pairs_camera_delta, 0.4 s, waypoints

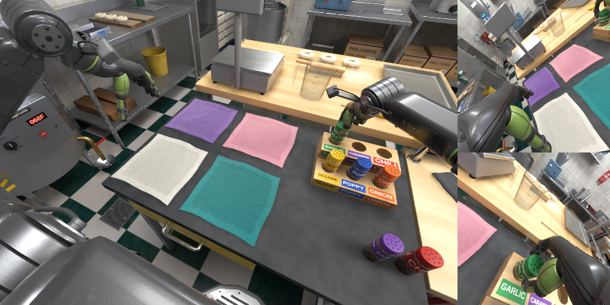R 386 -77 661, 0 66 75, 44 -67 60, 51, tips 15 13 125, 24 79 126, 7 79 125, -10 42 57, -22 41 52. L -224 -122 492, 0 67 74, -42 67 -61, 96, tips 15 12 123, 21 -106 124, 4 -106 125, -13 -107 122, -28 -104 102. Base. Head 25 48. Camera 1413, 0 -67 -75

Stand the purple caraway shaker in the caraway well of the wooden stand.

R: position x=+0 y=-5 z=-6 rotation rx=+0.0 ry=+0.1 rz=+0.1 grip=+3 thumb thumb_x=+0 thumb_y=-1 thumb_z=+0 index index_x=+0 index_y=+3 index_z=+0 middle middle_x=+0 middle_y=+3 middle_z=+0 ring ring_x=+0 ring_y=-1 ring_z=+7 little little_x=+1 little_y=-1 little_z=+6 | L: position x=+0 y=+0 z=+0
